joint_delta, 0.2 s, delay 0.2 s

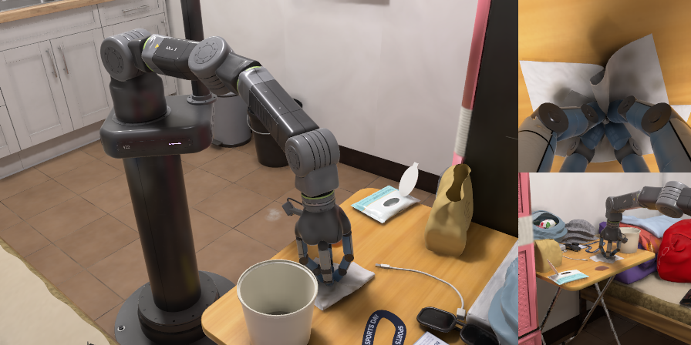R joints -52 83 -53 36 -122 -66 122, 600 430 18, 14 11 -98, 16 98 13, 5, tips 0 -10 147, 12 0 148, 0 11 148, -11 -1 148. Camera 1303 297 648, -87 1 -49, 5 100 -6

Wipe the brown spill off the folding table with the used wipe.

R501502500499500501500495t500507498i491499497m500488498r514501498
